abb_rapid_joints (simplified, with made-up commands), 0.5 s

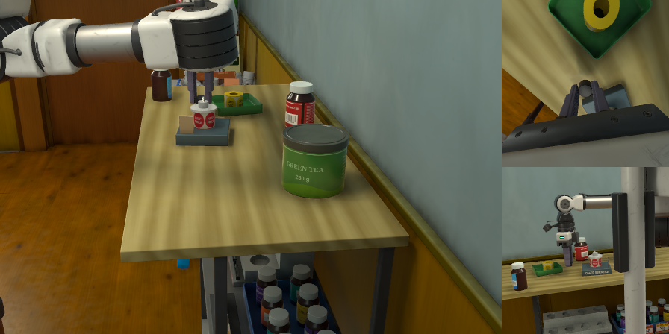R joints 37 95 -83 121 98 -93 -153, 620 164 54, 0 1 -100, 84 -54 0, 24. Torso joints 466. Base. Camera 348 -1009 394, 29 87 -39, 95 -31 1
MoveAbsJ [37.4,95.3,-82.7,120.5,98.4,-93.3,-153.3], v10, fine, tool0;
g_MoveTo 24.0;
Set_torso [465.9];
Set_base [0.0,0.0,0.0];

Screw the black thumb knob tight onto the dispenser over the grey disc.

MoveAbsJ [47.6,97.3,-72.6,123.6,106.0,-100.1,-164.2], v200, fine, tool0;
g_MoveTo 0.2;
Set_torso [470.0];
Set_base [-0.1,0.0,0.0];
